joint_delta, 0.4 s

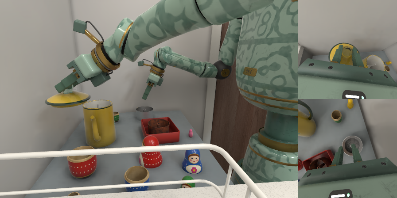R joints 7 10 0 106 38 -103 -138, 456 -299 123, 42 -6 -91, -13 -99 0, 26. L joints 72 19 -92 72 28 -46 -95, 675 58 256, 83 -24 -51, -28 -96 0, 29. Torso joints 465. Base. Camera 492 508 345, -6 -96 -28, -100 7 -1

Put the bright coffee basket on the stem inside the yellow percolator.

R495518490436466592482500 L500500500501500499500493
